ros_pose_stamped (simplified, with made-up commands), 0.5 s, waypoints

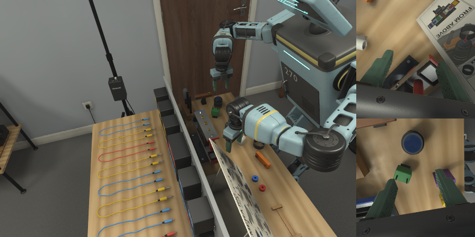R 362 -267 171, 0 0 -100, -100 0 0, 60. L 461 128 154, 1 -1 -100, 87 50 0, 67. Base. Camera 790 719 937, -12 -73 -68, -96 25 -9
right_pose: {position: {x: 0.3624, y: -0.2670, z: 0.1713}, orientation: {x: -0.705, y: 0.709, z: 0.000, w: 0.001}}
right_gripper: {position: 0.0596}
left_pose: {position: {x: 0.4606, y: 0.1278, z: 0.1540}, orientation: {x: 0.500, y: 0.866, z: -0.001, w: 0.004}}
left_gripper: {position: 0.0674}
base: {forward: 0.0000, left: 0.0000, turn_left: 0.000}

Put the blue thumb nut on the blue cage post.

right_pose: {position: {x: 0.3624, y: -0.2671, z: 0.1712}, orientation: {x: -0.705, y: 0.709, z: 0.000, w: 0.001}}
left_pose: {position: {x: 0.3962, y: 0.2336, z: 0.0443}, orientation: {x: 0.298, y: 0.955, z: 0.000, w: 0.002}}
base: {forward: 0.0001, left: 0.0000, turn_left: 0.000}
